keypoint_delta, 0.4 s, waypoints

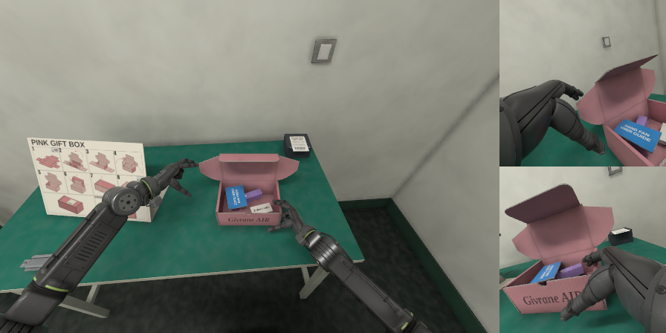R 81 596 353, -83 46 32, 25 -20 95, 81, tips 13 -10 103, 20 89 104, 5 91 106, -8 34 55, -17 33 50. L -187 479 416, 60 73 33, -13 49 -86, 81, tips 13 11 103, 20 -88 105, 5 -89 105, -8 -34 55, -18 -32 50. Base. Camera 682, 0 71 70, 100 0 0

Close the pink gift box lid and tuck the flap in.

R500506502500497496500504497t500500500i500500500m491493501r500500500l499500500 L452559573541450422531514446i500499499m500501500r500500500l500500500 B500500499
